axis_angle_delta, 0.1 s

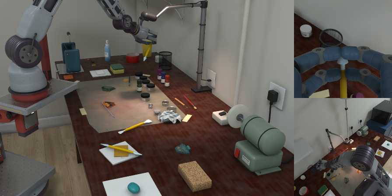R 599 654 203, 30 80 -51, 95 -21 23, 0, tips 18 -8 130, 18 5 130, -18 10 131, -18 -11 131. Base. Camera 1383 -991 648, -41 82 -40, 89 45 0

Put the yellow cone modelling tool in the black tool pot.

position: 0.4 5.6 1.4; rotation: 0.85 0.42 -0.33 7.6; gripper: 0.0; thumb: 0.0 0.1 0.0; index: 0.0 -0.2 -0.1; middle: 0.0 -0.4 -0.2; ring: 0.0 0.4 -0.2
